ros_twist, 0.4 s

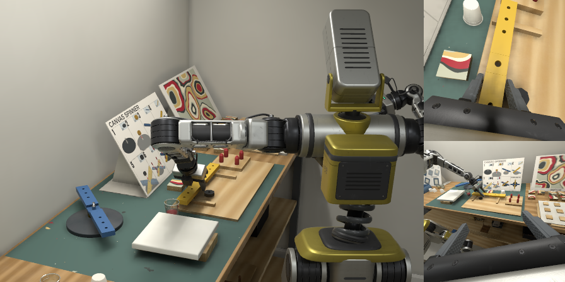R 465 -140 275, 0 94 -34, 99 4 11, 110. L 364 439 33, 54 -20 -81, -35 -94 0, 46. Base. Camera -1421 424 877, 94 -2 -35, -2 -100 1

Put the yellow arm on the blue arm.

right_twist: {linear: {x: 0.000, y: 0.000, z: 0.000}, angular: {x: 0.00, y: 0.00, z: 0.00}}
right_gripper: {position: 0.110}
left_twist: {linear: {x: 0.000, y: -0.001, z: 0.008}, angular: {x: 0.00, y: 0.00, z: 0.00}}
left_gripper: {position: 0.000}
cmd_vel: {linear: {x: 0.000, y: 0.000}, angular: {z: 0.000}}
